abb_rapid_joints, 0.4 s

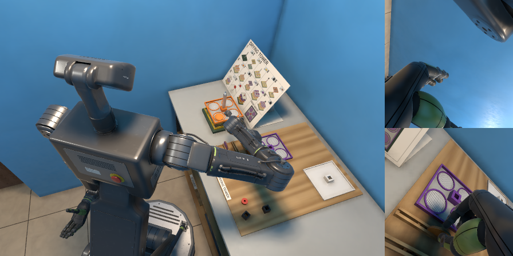R joints 29 73 -52 117 30 -89 100, 386 -434 861, -7 -5 -100, 55 -83 0, 2, tips 15 33 124, 16 58 125, 6 43 74, -10 40 66, -21 39 60. L joints 8 18 -120 27 117 -98 -6, -145 284 701, -64 16 75, 77 15 62, 96, tips 15 12 123, 21 -106 124, 4 -106 125, -13 -107 122, -28 -104 102. Torso joints 457. Base. Camera -364 -386 1854, 61 19 -77, 29 -96 -1
T_ROB_R: MoveAbsJ [28.8,72.9,-52.4,117.1,29.7,-88.9,100.4], vmax, fine, tool0;
T_ROB_R: g_MoveTo 2.4;
T_ROB_R: Set_thumb [15.4,33.0,124.2];
T_ROB_R: Set_index [16.1,57.7,125.5];
T_ROB_R: Set_middle [6.3,43.2,74.4];
T_ROB_R: Set_ring [-9.8,39.8,65.7];
T_ROB_R: Set_little [-21.5,39.1,59.6];
T_ROB_L: MoveAbsJ [8.4,17.6,-119.7,27.2,117.2,-98.3,-6.4], vmax, fine, tool0;
T_ROB_L: g_MoveTo 96.0;
T_ROB_L: Set_thumb [15.1,12.0,123.1];
T_ROB_L: Set_index [21.1,-105.7,124.2];
T_ROB_L: Set_middle [4.0,-106.2,125.3];
T_ROB_L: Set_ring [-12.5,-106.9,121.5];
T_ROB_L: Set_little [-28.1,-104.4,102.2];
Set_torso [457.2];
Set_base [0.0,0.0,0.0];

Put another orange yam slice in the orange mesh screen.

T_ROB_R: MoveAbsJ [28.1,72.5,-52.9,116.3,28.8,-87.7,100.5], vmax, fine, tool0;
T_ROB_R: g_MoveTo 0.5;
T_ROB_R: Set_thumb [15.0,39.5,124.3];
T_ROB_R: Set_index [16.4,51.4,125.4];
T_ROB_R: Set_middle [6.2,43.3,73.8];
T_ROB_R: Set_ring [-9.8,39.9,65.9];
T_ROB_R: Set_little [-21.4,39.1,60.0];
T_ROB_L: MoveAbsJ [8.4,17.6,-119.7,27.2,117.2,-98.4,-6.5], vmax, fine, tool0;
